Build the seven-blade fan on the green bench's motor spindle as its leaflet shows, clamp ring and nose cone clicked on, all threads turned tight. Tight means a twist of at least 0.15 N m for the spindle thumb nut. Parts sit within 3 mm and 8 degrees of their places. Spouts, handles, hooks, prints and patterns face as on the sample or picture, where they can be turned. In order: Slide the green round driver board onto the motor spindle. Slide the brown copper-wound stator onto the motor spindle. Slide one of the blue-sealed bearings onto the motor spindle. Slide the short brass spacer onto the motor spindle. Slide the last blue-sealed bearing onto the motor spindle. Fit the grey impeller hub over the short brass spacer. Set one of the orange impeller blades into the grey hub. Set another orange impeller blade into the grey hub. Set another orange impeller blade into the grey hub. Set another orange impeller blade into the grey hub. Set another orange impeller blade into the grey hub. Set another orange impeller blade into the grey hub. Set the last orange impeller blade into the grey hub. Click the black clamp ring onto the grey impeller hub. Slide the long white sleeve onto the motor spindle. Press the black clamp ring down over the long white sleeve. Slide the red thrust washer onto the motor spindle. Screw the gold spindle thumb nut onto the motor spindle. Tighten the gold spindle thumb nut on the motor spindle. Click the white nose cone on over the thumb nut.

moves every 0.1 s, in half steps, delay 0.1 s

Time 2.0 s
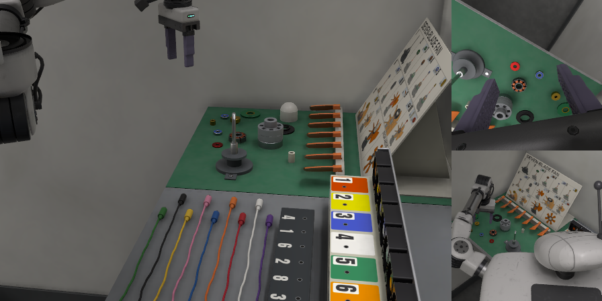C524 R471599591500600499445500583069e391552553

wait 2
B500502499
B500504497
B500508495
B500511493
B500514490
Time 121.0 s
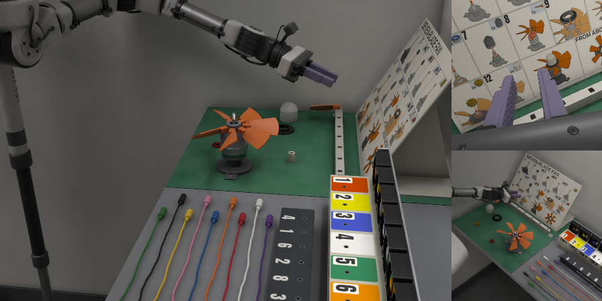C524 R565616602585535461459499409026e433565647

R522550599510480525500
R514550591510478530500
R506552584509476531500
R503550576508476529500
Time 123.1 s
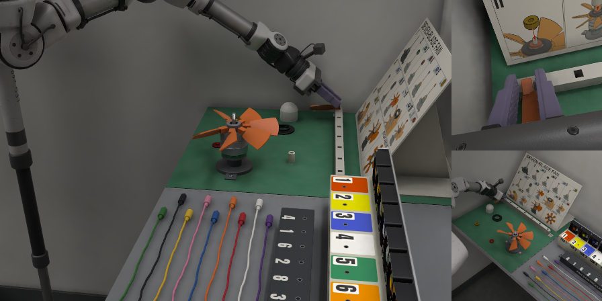C524 R573641630575564487484499401020e451556628

hold
R500500500500500500480
hold
hold
hold
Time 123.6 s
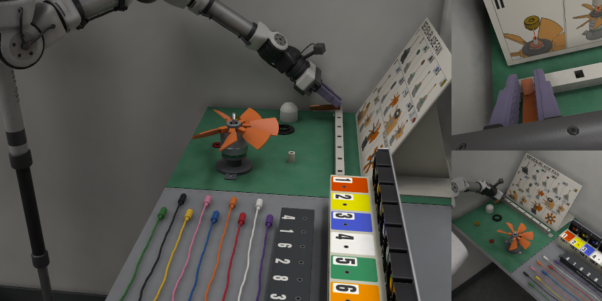C524 R573641630575564487484499401012e451556628

hold
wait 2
R499502502e494508510
Re491514518
hold
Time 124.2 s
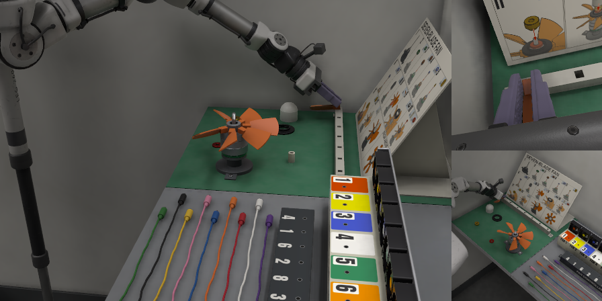C524 R573641630575564487484499401011e451558629

Re490512515
hold
Re489518517
hold
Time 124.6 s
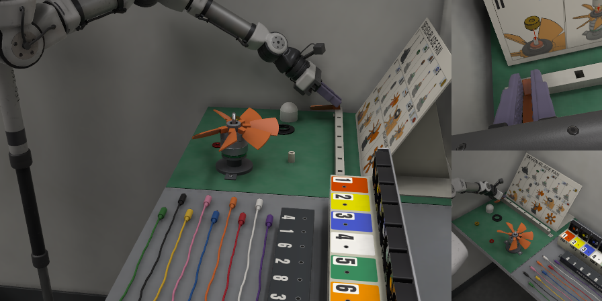C524 R573641630576564487484499401011e449560632

Re489518517
R497502501e488520519
Re488522519
R497504501e490520515
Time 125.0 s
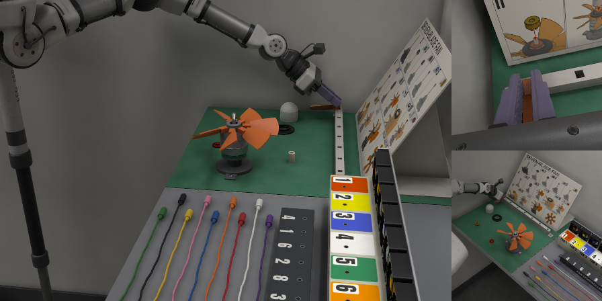C524 R573641630576564487484499401011e447564636

Re490522515
Re489528517
R497506501499498502500e488536519
Re484540520
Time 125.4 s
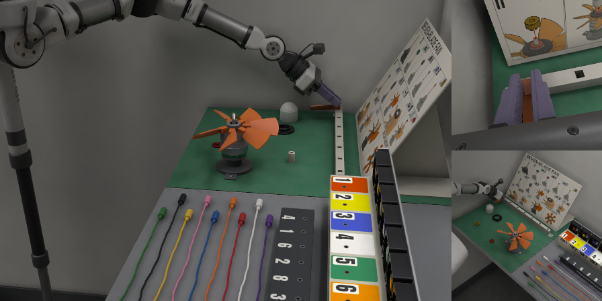C524 R573641630576564487484499401011e445569639

Re484548520
Re482554519
R495508502
Re483570511
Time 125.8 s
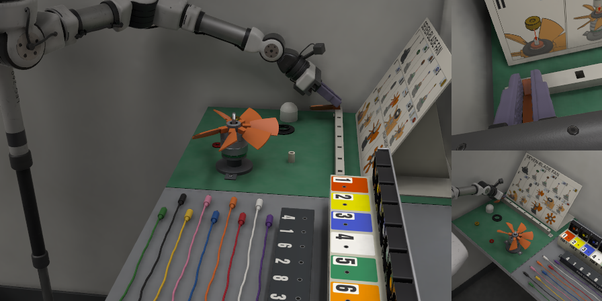C524 R573641629576564487484499401011e442578642

Re483584511
R495500502e484562507
R494488504
R493466502
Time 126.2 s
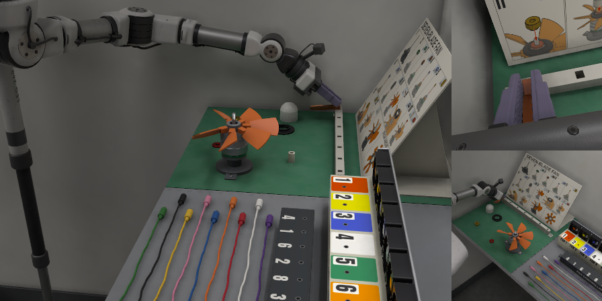C524 R573640629576563487484499401011e439590644

R489446500
R474438484501502503500
R456440459499506502500
R435452436499508504500
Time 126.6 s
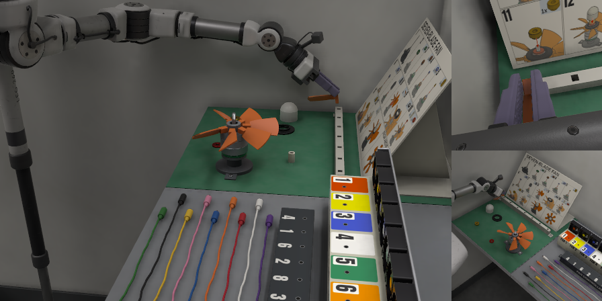C524 R569630628576564487484499401011e435582648

R421464427499508504500
R416474423499508504500
R414478422499508504500
R414476422500508504500
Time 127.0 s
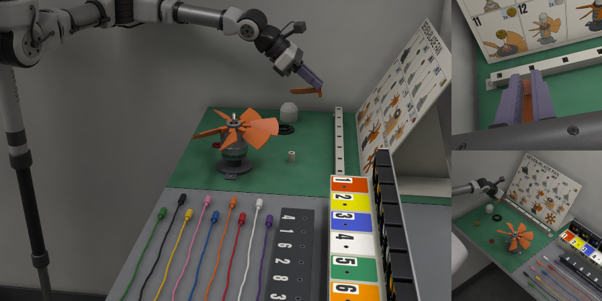C524 R554623614574565483479498402011e425574654

R415476420500508504500
R415476420499510504500
R415476420499510504500
R414474422499508504500
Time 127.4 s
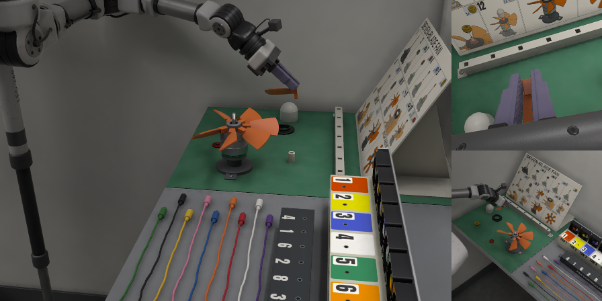C524 R536617598571567479474498404011e417568657

R415474420500508504500
R416474423500508504500
R415476420499510504500
R414476422498510506500e488472498
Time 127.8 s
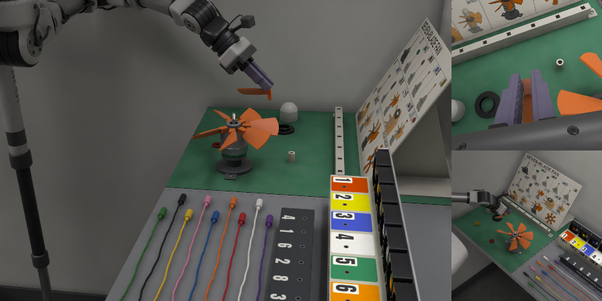C524 R519612583569569476469497405011e412564658

R416478423499508504500e493468495
R423492427500508504500e501480496
R432512437e510502497
R451536453499506502500e513518499
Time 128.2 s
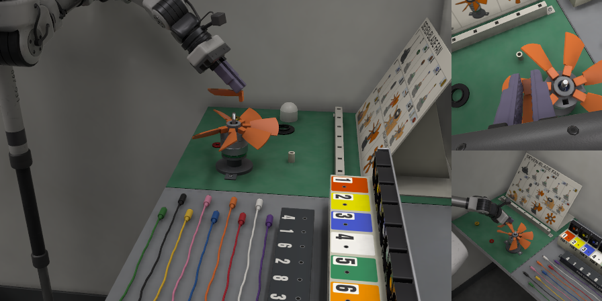C524 R502609568565570472464496407011e412560657

R468552471499504502500
R484552485
R492542493
R498526499
